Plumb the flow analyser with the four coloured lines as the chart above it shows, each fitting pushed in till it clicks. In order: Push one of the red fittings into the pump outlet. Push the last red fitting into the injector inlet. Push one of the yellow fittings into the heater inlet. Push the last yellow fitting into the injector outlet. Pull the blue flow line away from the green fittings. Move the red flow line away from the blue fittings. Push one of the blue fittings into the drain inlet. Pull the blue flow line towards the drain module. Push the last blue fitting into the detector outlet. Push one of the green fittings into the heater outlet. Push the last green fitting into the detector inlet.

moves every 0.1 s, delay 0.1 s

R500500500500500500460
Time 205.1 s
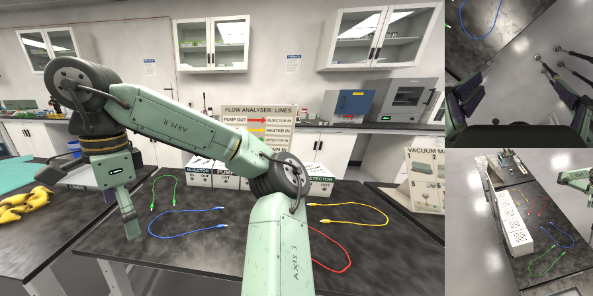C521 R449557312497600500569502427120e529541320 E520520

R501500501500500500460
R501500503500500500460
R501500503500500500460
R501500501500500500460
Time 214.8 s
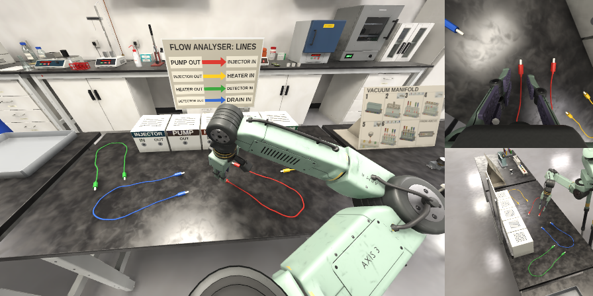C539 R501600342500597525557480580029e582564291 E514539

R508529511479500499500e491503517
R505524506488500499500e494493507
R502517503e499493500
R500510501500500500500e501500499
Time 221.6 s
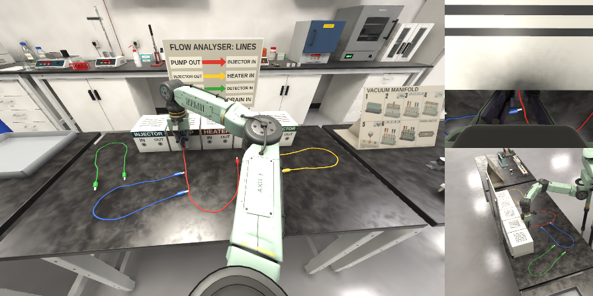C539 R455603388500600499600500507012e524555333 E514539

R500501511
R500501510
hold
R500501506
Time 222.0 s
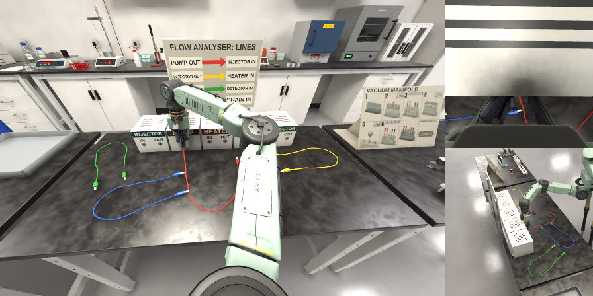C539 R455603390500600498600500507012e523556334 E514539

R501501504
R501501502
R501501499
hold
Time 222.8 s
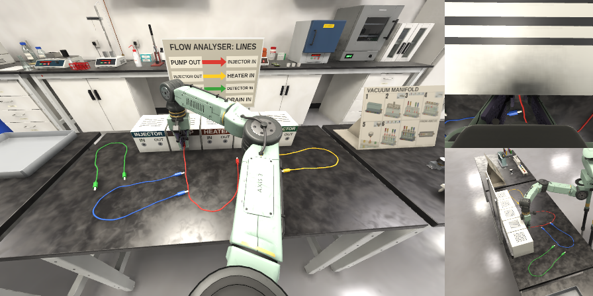C539 R455604389500600500600500507013e525556333 E514539

hold
hold
R500497498
R500492495502500501507
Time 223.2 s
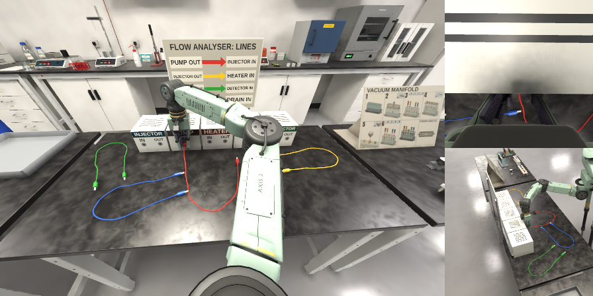C539 R455603389500600500600500507021e525556333 E514539

R502484490506501502500e515486492
R505476485509501503508e525481486
R519475481515501503500e543480477
R535480480520501503500e561490469
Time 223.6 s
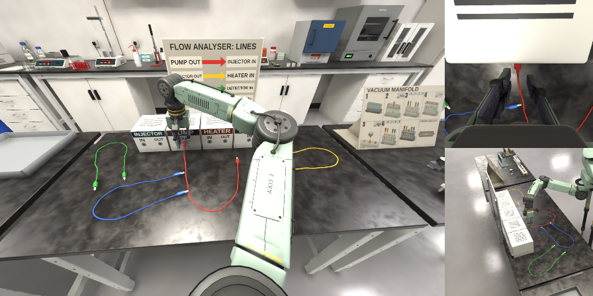C539 R457596384497599510600503506029e531551329 E514539

R549487482523502503500e569505464
R553493484522503503500
R557499485518503502500
R558502486512503500500
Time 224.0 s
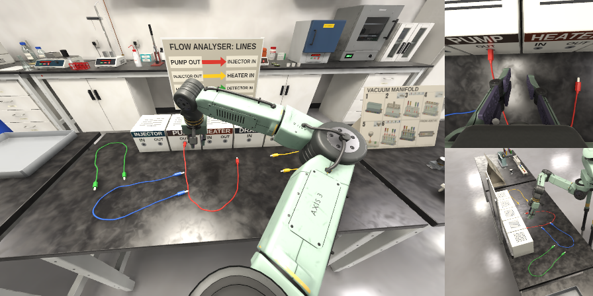C539 R480591376494589544600505504029e564552310 E514539

R557506487506503498500e541510457
R558509488502503496500e534507458
R555510488499504496500e527506462
R550511489498504496500
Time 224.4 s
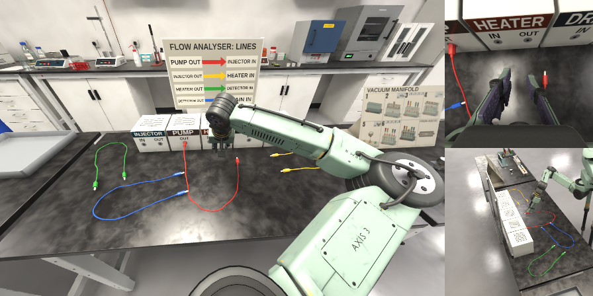C539 R504594371499587550600501499029e579556292 E514539

R538509492497503496500
R525506495497502497500
R513503498498501498500
hold
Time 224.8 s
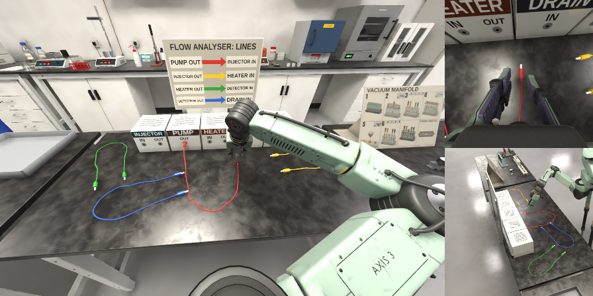C539 R515597368504588547600497497029e583558285 E514539

hold
hold
R500504501496500500500
R501508503490500501500
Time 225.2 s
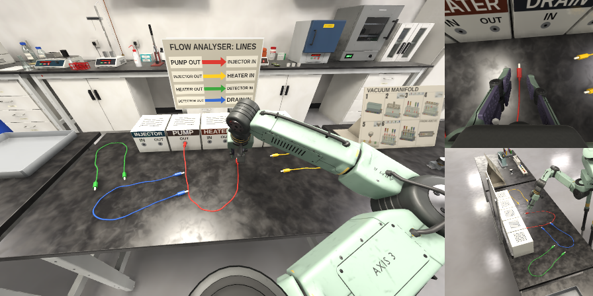C539 R516597368504589545600497497029e583558286 E514539

R501515505482500501500
R502521506474500502500e483500531
R502526507472499503500e480504534
R502527506476499502500
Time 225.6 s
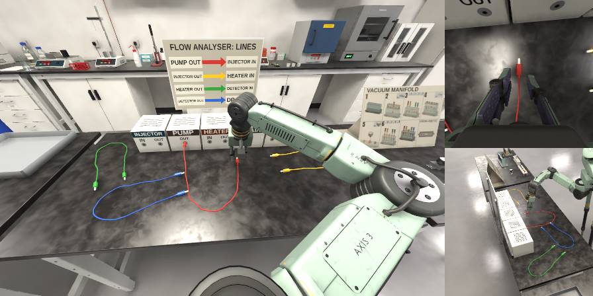C539 R516604370502598519600499497029e579559293 E514539

R501523504485500501500
R500516501494500500500
R500511500498500500500
R500507500500500500470
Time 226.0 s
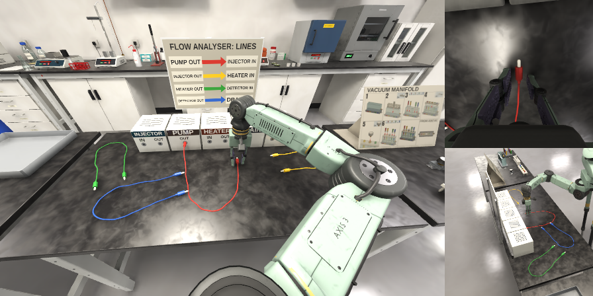C539 R517613372500600499600500498029e574563303 E514539

R500503501
R500501500
hold
hold
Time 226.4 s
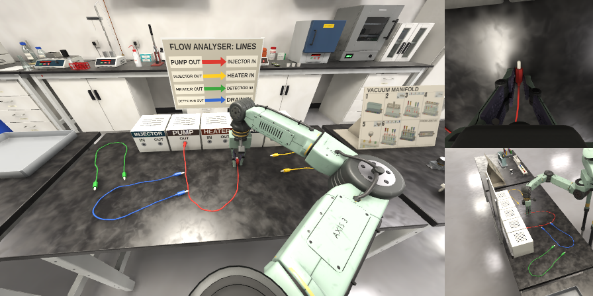C539 R517614372500600500600500498013e574563303 E514539

hold
hold
hold
hold
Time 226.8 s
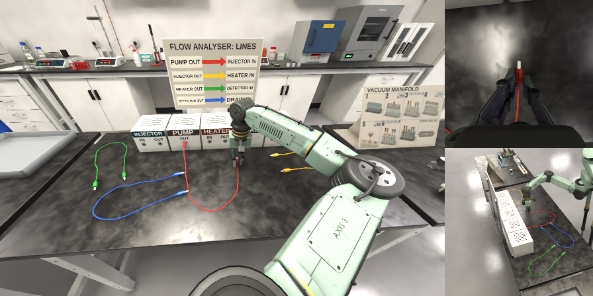C539 R517614372500600500600500498012e574563302 E514539

hold
R500495500501500500500
R500488500502500500500
R497475501505500500500
R490467502508500500500e499482495
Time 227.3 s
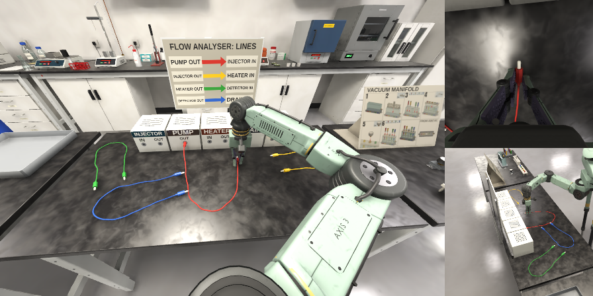C539 R516611372500600502600500498012e574561302 E514539

R472467504512499502500e496482499
R453474506515498504500e492488506
R441482508516498506500e488493512
R436486508517498507500
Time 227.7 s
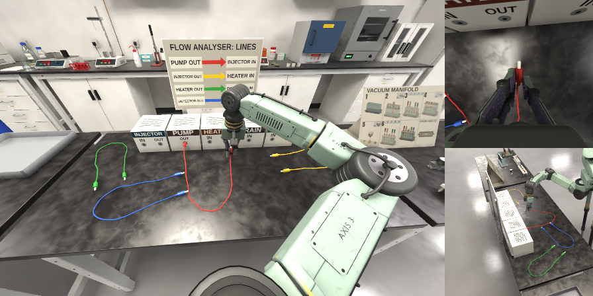C539 R506600373497598517600503500012e572556302 E514539

R434488507516498507500
R435490506513498506500e476495523
R434493505510498505500e469492526
R433495504507498504500e462490528
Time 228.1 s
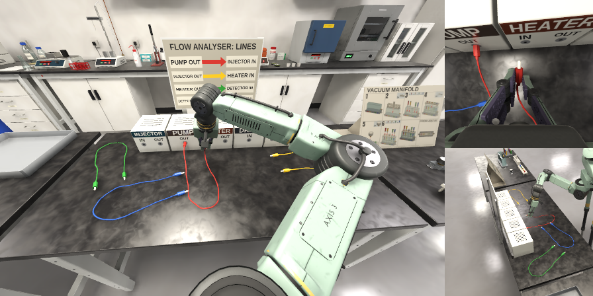C539 R479594376489592538599511504012e564554310 E514539

R433497502e455492530
R434499500500498502500e449494530
R433503497496498500500e444496529
R433506495492498499500e438499527
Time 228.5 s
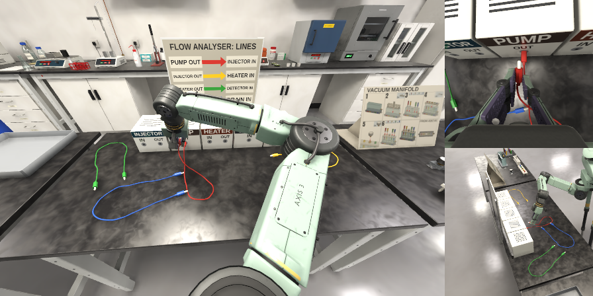C539 R451592377484589543599514507012e546550323 E514539

R433508494489498499500e434501523
R434509494487498498500
R440510498486498496500
R445514502484498495500
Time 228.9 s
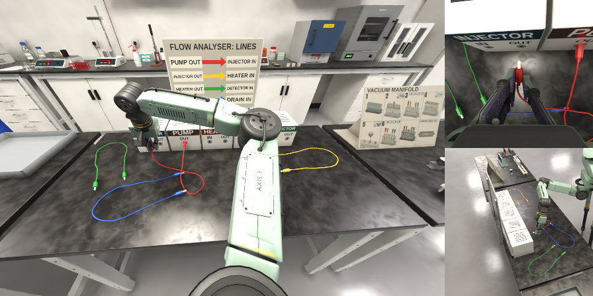C539 R423595375486595528599513507012e518551333 E514539

R465516510485499492500
R483516515486499491500
R495512515490500493500
R500508510494500495500
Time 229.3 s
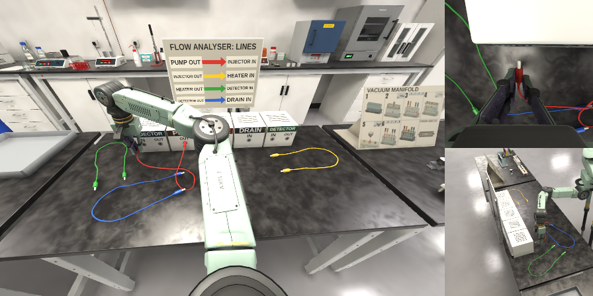C539 R407601378496600506600504507012e489557335 E514539

R501503505
hold
R500500500500500500500
hold
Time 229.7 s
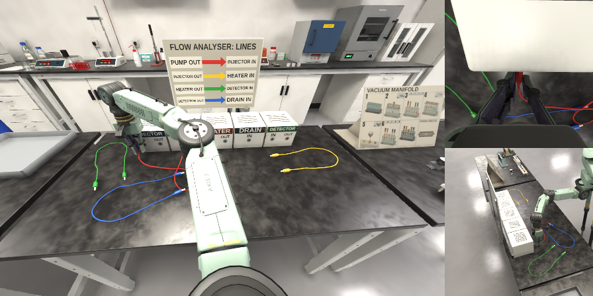C539 R407604381500600500600500507012e482558334 E514539

R500500500
hold
R500500502
R500500503
R500501504
R500500505
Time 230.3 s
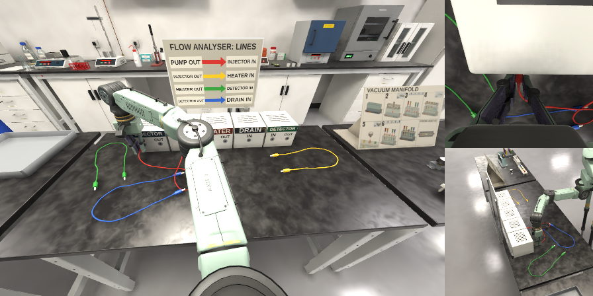C539 R407604381500600500600500507012e482559333 E514539

R500500506
R499500506
R499500505
R500500506
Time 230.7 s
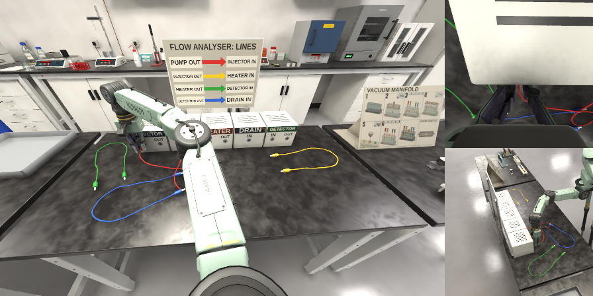C539 R407604384500600499600500508012e480559333 E514539

R500501507
R500501508
R500501508
R500501509
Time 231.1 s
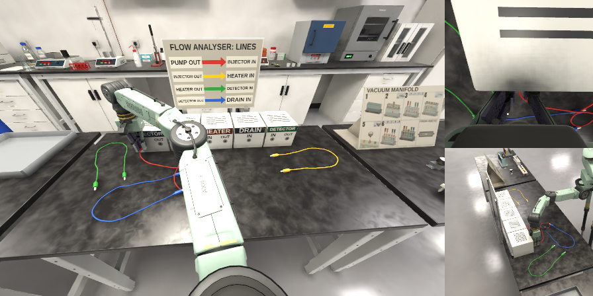C539 R406604385500600499600500507012e477559332 E514539

R500501511
R500501512
hold
hold
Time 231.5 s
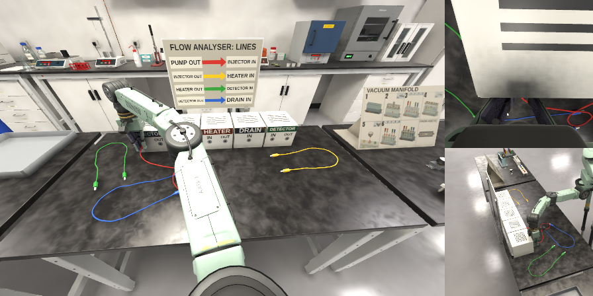C539 R406604387501600498600500508012e474560332 E514539

R500501506
R500501503
R501501501
R501501500e507496501
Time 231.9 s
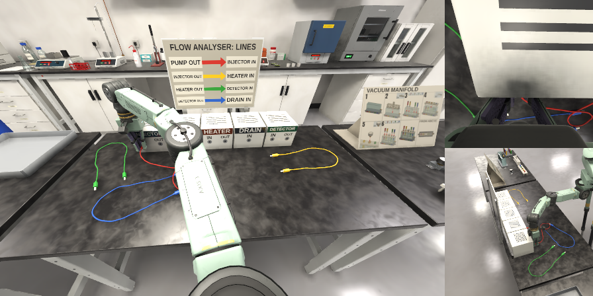C539 R406604387500600498600500508012e475560332 E514539

hold
R501500500
hold
hold
R500500500500500500510
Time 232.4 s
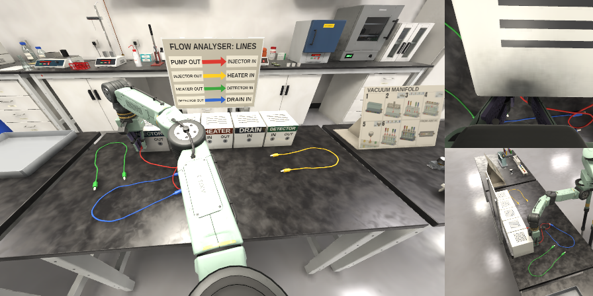C539 R406603386500600500600500508012e477558332 E514539

R500500500500500500509
hold
hold
R500498498
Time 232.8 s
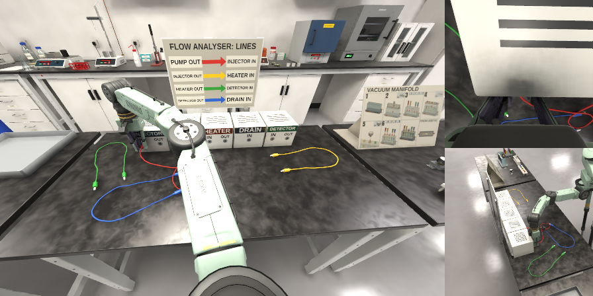C539 R406603386500600500600500508021e477558332 E514539

R500494496502499501500
R502487492504497503507
R505477486507494504500
R516474482510490504509
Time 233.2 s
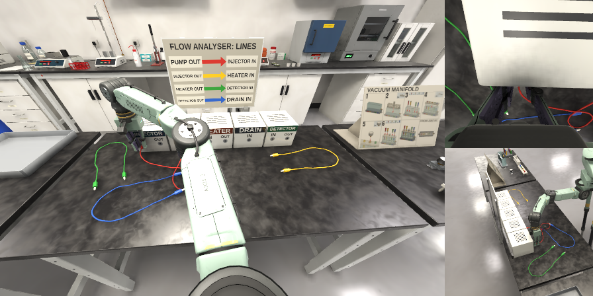C539 R407601385498600503600502510021e481557333 E514539

R536479482512485503500e567482503
R555488484512482500500e579484498
R565493487512481498500e580488492
R565497488512481496500e577493485
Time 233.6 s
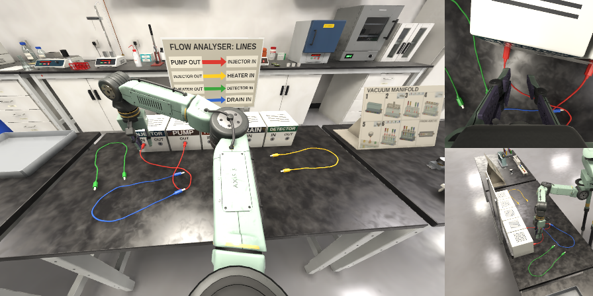C539 R420593378492598519596502529030e507550333 E514539

R567497489512481495500e574496479
R567498489512482494500e570499474
R566498489511483493500e565501470
R568500489510482491500e561503466
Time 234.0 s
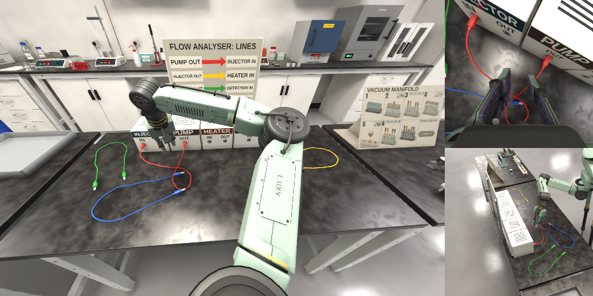C539 R450591372491593537583486555030e545548322 E514539

R567500489508483489500e558505462
R565502489506484488500e552507460
R566503489505484487500e548509457
R566503490504484487500e543511455
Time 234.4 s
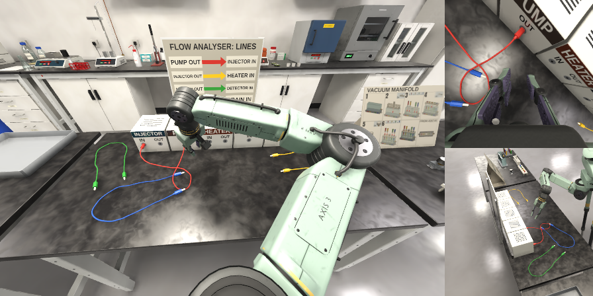C539 R478591367494589546564468570030e568551305 E514539

R567504489502484486500e539511452
R567505488501484485500e535512450
R567505488499485484500e529510451
R566506489498485484500e524510452
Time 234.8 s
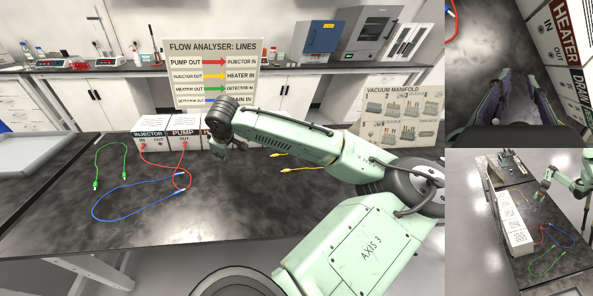C539 R502593363500587549541455579030e580555289 E514539

R565507489497485483500e519509454
R566508488495485483500e516509455
R566507488494486483500e511505458
R564507489494486483500e508504461
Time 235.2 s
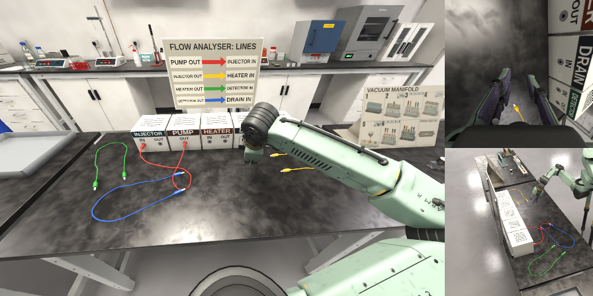C539 R530595358510588547511452587030e589559269 E514539

R561508489494487484500e506504464
R552507491494489487500e503502472
R536504494496492491500
R520502496497495494500
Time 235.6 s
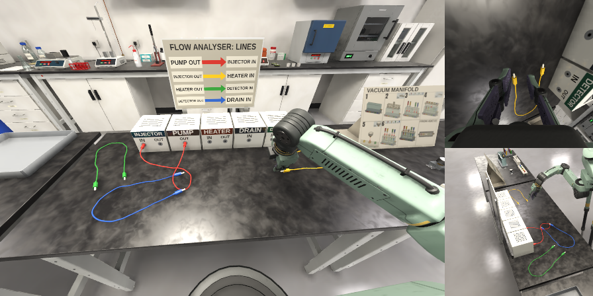C539 R557599353521588542483461591030e592562252 E514539

hold
R502500500
hold
hold
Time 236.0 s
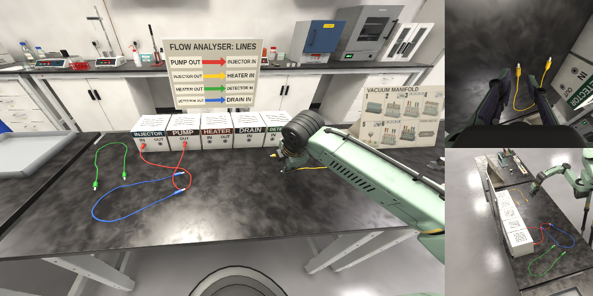C539 R561599352523588541479464591030e592561251 E514539

R503503503497500502500
R507506507492500505500
R514512512483499509500
R519518516477498512500
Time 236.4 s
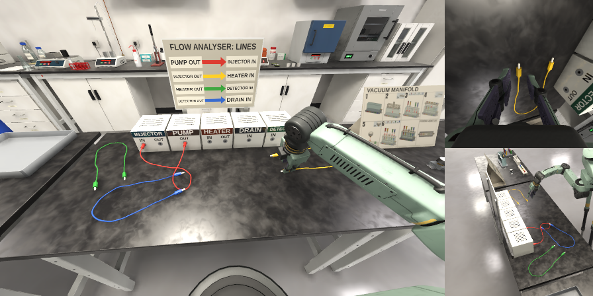C539 R563601354519592534480470593030e592562253 E514539

R520522518476498513500
R518523516479498512500
R512521510486499507500e494506528
R505517504494500503500e497503512
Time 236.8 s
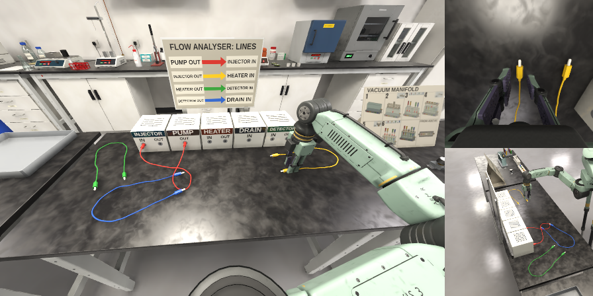C539 R570610361501600502480498598030e590564271 E514539

R501511500e500503502
R500506500501500499470
R500503500
hold
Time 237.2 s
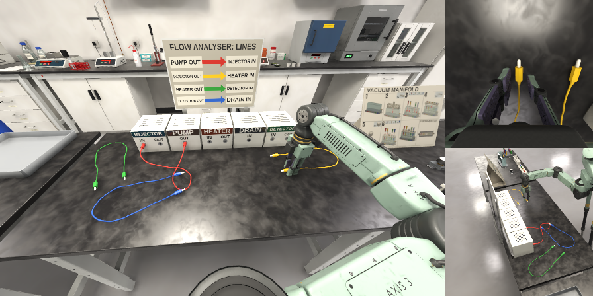C539 R571614361500600500480500598028e589566274 E514539

R500501500500500500500
hold
hold
hold
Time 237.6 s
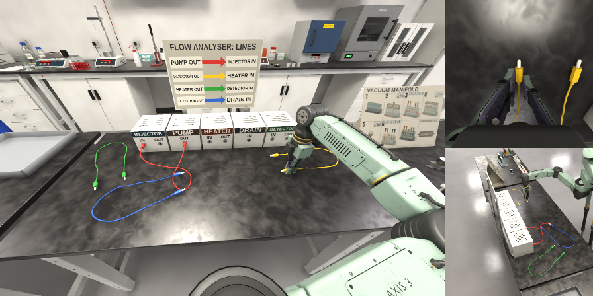C539 R571614361500600500480500598012e589566274 E514539

hold
hold
hold
R500495500501501500500
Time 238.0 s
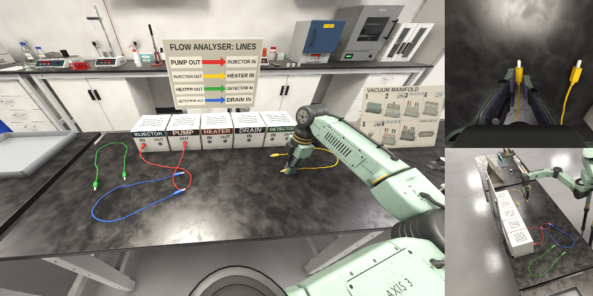C539 R571614361500600500480500598012e589566274 E514539

R500488500502502499500
R497476500505505497500
R490468500509509497500
R472467500515518498500e501483483
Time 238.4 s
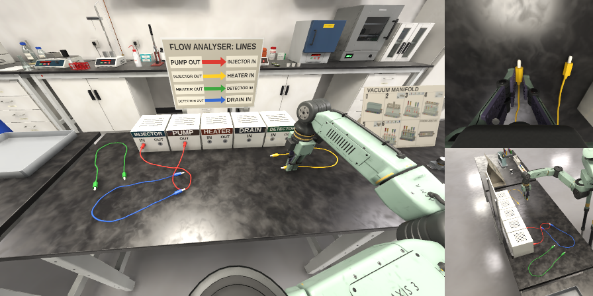C539 R570607361503600505485495599012e589564272 E514539

R455474500520525500500e501485481
R443480499522529503500e501489485
R438483499522531507500e500492493
R436487502519531511500e496489506
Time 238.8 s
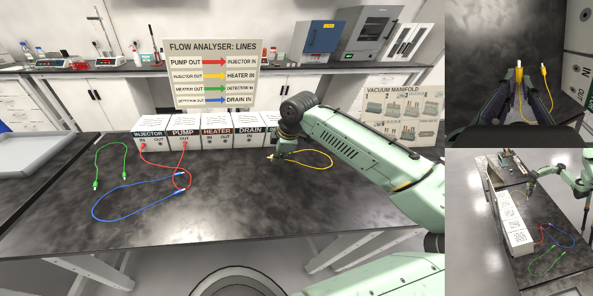C539 R547596361510593535527464589012e589557265 E514539

R437492505514530514500
R437496509509529516500
R436499513504529517500e480486547
R439503516497529517500e473485554
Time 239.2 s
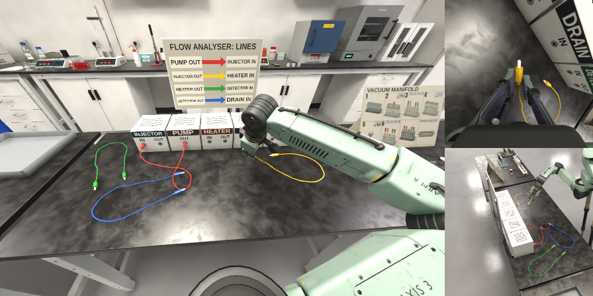C539 R524593364508589545564461566012e586553273 E514539

R439506518492529517500e467488558
R440508520489528517500e462494558
R442509522487528515500e459500556
R453511525485525511500e457504551
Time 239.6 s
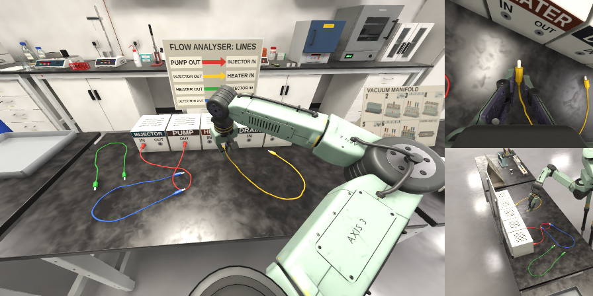C539 R499596372502595530592486536012e572548297 E514539

R464513527483520507500e457505544
R477514527484515504500e461509537
R489513523487510501500e468510528
R497509516491505499500
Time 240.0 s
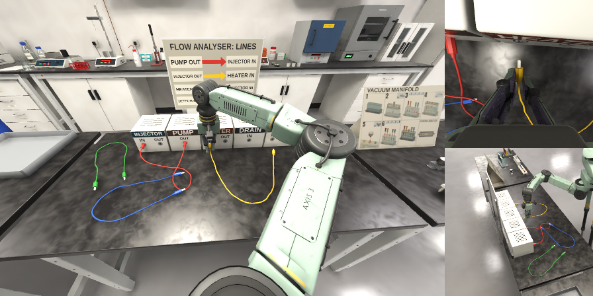C539 R485602383499600505599500510012e552551319 E514539

R500505510494502499500
R500502504
hold
hold
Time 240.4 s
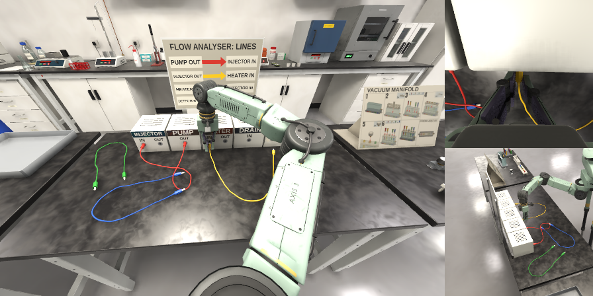C539 R485604386500600499600500508012e548553322 E514539

R501500501
hold
R500499501500501500500
R500498502
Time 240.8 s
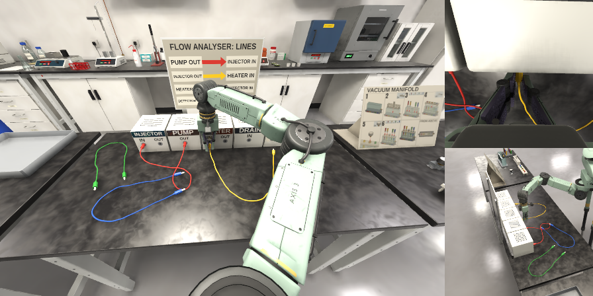C539 R485604386500600500600500508012e548553322 E514539

R500498504
R500499505
R499500506
R499501506
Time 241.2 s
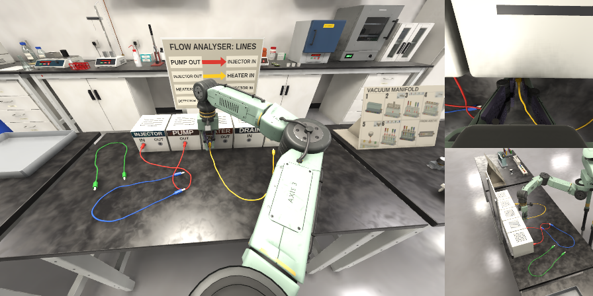C539 R485603388500600499600500508012e547553323 E514539

R499501505
R500501506
R500501507
R500501508
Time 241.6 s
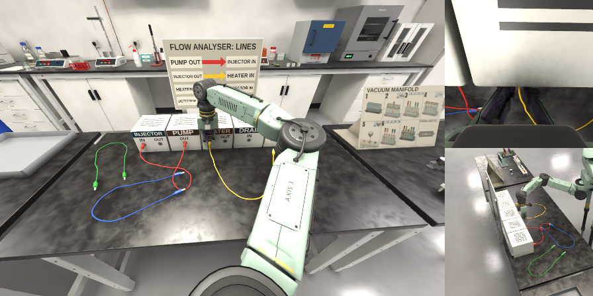C539 R484603390500600499600500508012e545553324 E514539

R500502507
R500502509
R500502510
R500502510
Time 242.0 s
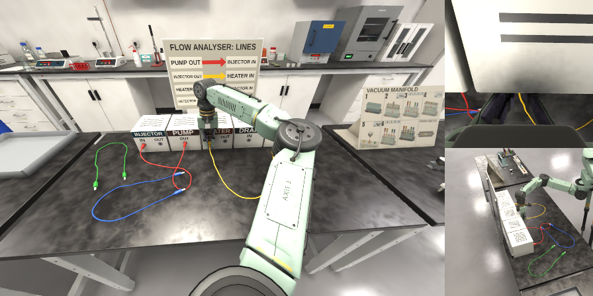C539 R484603392500600499600500508012e544554325 E514539

R500501508
R500501507
R500501505
R500501503
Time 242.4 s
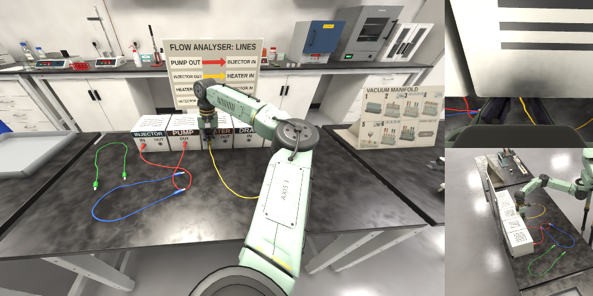C539 R484603392500600498600500508012e542554326 E514539

R501501500
R501501499
hold
hold
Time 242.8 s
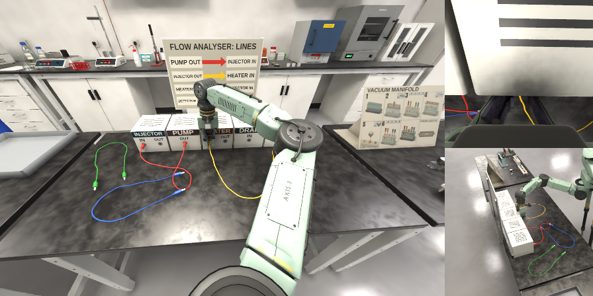C539 R484603391500600500600500508012e544554325 E514539

R500501499500501500510
R500501499500501500509
hold
hold
